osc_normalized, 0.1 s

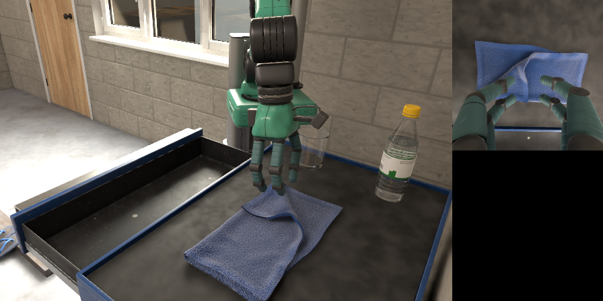R 691 -117 230, 15 8 -99, 78 -62 7, 41, tips 19 -28 147, 18 28 146, -18 28 146, -18 -29 146. Camera 1226 -297 572, -88 13 -45, 14 99 2

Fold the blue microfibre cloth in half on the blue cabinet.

[-0.031, 0.005, 0.007, 0.025, 0.016, -0.078, 0.35, 0.000, 0.000, 0.000, 0.000, 0.000, 0.000, 0.000, 0.000, 0.000, 0.000, 0.000, 0.000]
